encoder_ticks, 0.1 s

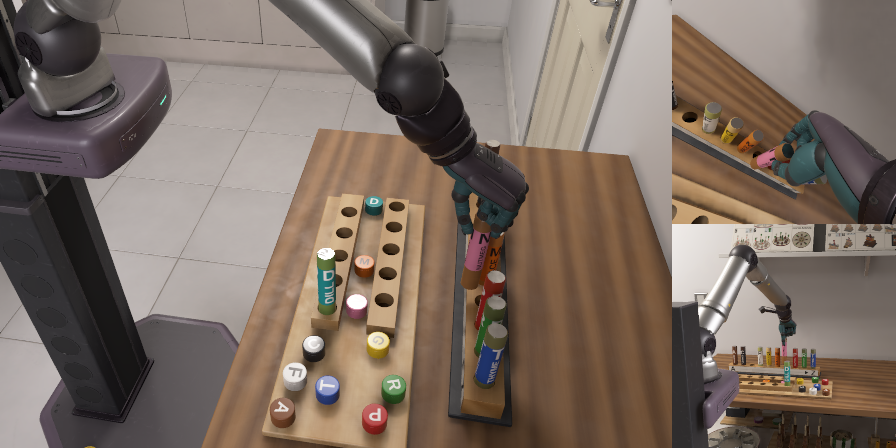R joints 18 46 2 77 23 24 -35, 697 -148 176, -1 1 -100, 100 -1 -1, 11, tips 15 28 124, 15 63 126, 6 45 63, -10 42 56, -22 42 51. Torso joints 775. Base. Camera 613 -753 685, -14 74 -65, 98 18 -1
2257,2572,2068,2919,2310,2317,1647,11,15,28,124,15,63,126,6,45,63,-10,42,56,-22,42,51,775,0,0,2048

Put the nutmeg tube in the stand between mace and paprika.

2238,2615,2043,2860,2333,2330,1641,0,16,39,122,17,52,123,6,45,64,-10,42,57,-21,42,51,776,0,0,2048
